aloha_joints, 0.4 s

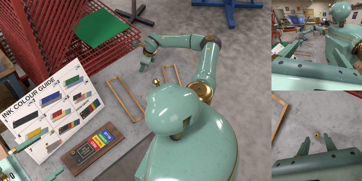R joints 94 87 -104 95 -108 68 -25, 442 -531 41, 25 6 -97, 23 -97 0, 44. L joints 73 60 -34 96 -50 106 -101, 387 228 439, -35 -93 -7, -90 36 -23, 110. Torso joints 312. Base. Camera 8 410 1201, 27 -53 -80, -89 -45 0
[1.280, 1.052, -0.586, 1.683, -0.879, 1.843, -1.768, 1.00, 1.640, 1.520, -1.808, 1.650, -1.891, 1.183, -0.440, 0.40, 0.312, 0.000, 0.000, 0.000]

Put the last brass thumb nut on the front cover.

[1.280, 1.052, -0.586, 1.684, -0.879, 1.843, -1.768, 1.00, 1.646, 1.388, -1.819, 1.532, -1.962, 1.399, -0.493, 0.40, 0.312, 0.000, 0.000, 0.000]
